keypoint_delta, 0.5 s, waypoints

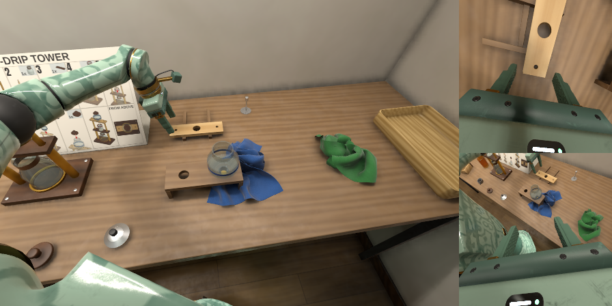R 270 99 121, -60 68 42, 58 1 81, 69. L -196 465 513, 24 97 2, 12 -1 -99, 69. Base. Camera 1329, 0 78 63, 100 0 0

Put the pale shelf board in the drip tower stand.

R500500500500500501500500500 L510542500 B500500500
